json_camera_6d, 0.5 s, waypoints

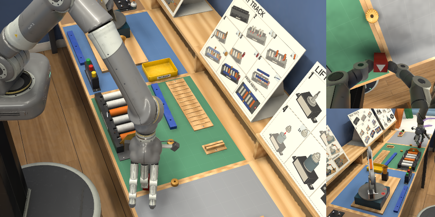R -56 221 1498, -2 78 62, -6 62 -78, 23, tips 0 -25 176, 30 123 158, 0 22 178, -30 124 158. Base. Camera 1238, 1 -73 -68
{"arm": {"position": [-0.056, 0.221, 1.498], "rotation": [0.998, 0.052, -0.030, -0.056, 0.621, -0.781], "gripper": 0.023, "thumb": [0.000, -0.025, 0.176], "index": [0.030, 0.123, 0.158], "middle": [0.000, 0.022, 0.178], "ring": [-0.030, 0.124, 0.158]}, "base": [0.000, 0.000, 0.000]}

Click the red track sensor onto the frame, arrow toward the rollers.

{"arm": {"position": [-0.056, 0.215, 1.493], "rotation": [0.998, 0.059, -0.036, -0.065, 0.621, -0.781], "gripper": 0.006, "thumb": [0.000, -0.003, 0.166], "index": [0.030, 0.108, 0.169], "middle": [0.000, -0.012, 0.162], "ring": [-0.030, 0.109, 0.169]}, "base": [0.000, 0.000, 0.000]}
